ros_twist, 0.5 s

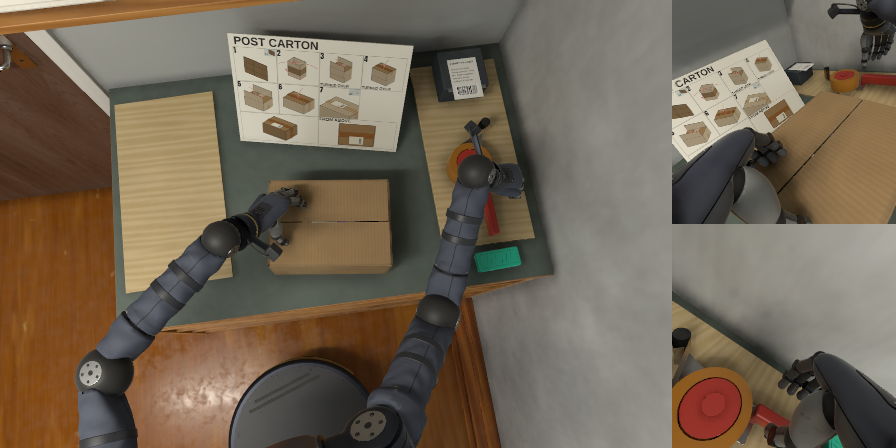R 415 -747 912, 6 -2 -100, -32 -95 0, 44, tips 15 17 125, 21 76 125, 4 76 125, -13 76 122, -28 79 109. L 532 -269 958, -22 -27 -94, -63 77 -7, 76, tips 18 0 124, 21 -91 126, 4 -91 125, -12 -93 121, -28 -94 108. Base. Camera 263 -237 2034, 20 -11 -97, -45 -89 0

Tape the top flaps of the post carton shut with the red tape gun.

right_twist: {linear: {x: -0.005, y: 0.002, z: -0.095}, angular: {x: 0.00, y: 0.00, z: 0.00}}
right_gripper: {position: 0.036}
right_thumb: {thumb_x: 0.000, thumb_y: 0.017, thumb_z: -0.001}
right_index: {index_x: 0.000, index_y: -0.009, index_z: -0.001}
right_middle: {middle_x: 0.000, middle_y: -0.003, middle_z: -0.001}
right_ring: {ring_x: 0.000, ring_y: -0.005, ring_z: 0.000}
right_little: {little_x: 0.000, little_y: -0.005, little_z: 0.000}
left_twist: {linear: {x: 0.000, y: 0.000, z: 0.000}, angular: {x: 0.00, y: 0.00, z: 0.00}}
left_gripper: {position: 0.073}
left_thumb: {thumb_x: 0.000, thumb_y: 0.000, thumb_z: 0.000}
left_index: {index_x: 0.000, index_y: 0.000, index_z: 0.000}
left_middle: {middle_x: 0.000, middle_y: 0.000, middle_z: 0.000}
left_ring: {ring_x: 0.000, ring_y: 0.000, ring_z: 0.000}
left_little: {little_x: 0.000, little_y: 0.000, little_z: 0.000}
cmd_vel: {linear: {x: 0.000, y: 0.000}, angular: {z: 0.000}}
